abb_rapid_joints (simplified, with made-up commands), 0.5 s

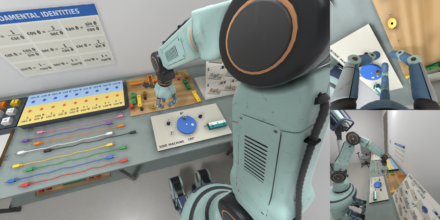R joints -13 16 108 -4 46 71, 425 101 96, 0 -1 -100, 58 -82 1, 27, tips 0 -21 146, 19 11 147, -18 11 146. Torso joints 199. Base. Camera 45 194 635, 53 -13 -84, -24 -97 0
MoveAbsJ [-13.4,16.2,108.1,-4.4,45.6,71.1], v10, fine, tool0;
g_MoveTo 26.8;
Set_thumb [0.0,-21.3,146.2];
Set_index [18.9,10.9,146.7];
Set_middle [-18.2,10.6,146.3];
Set_torso [199.3];
Set_base [0.0,0.0,0.0];

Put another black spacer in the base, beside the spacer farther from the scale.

MoveAbsJ [-23.3,27.0,91.3,-5.3,52.1,128.2], v300, fine, tool0;
g_MoveTo 27.0;
Set_thumb [0.0,-21.4,146.2];
Set_index [18.7,10.8,146.7];
Set_middle [-18.1,10.5,146.3];
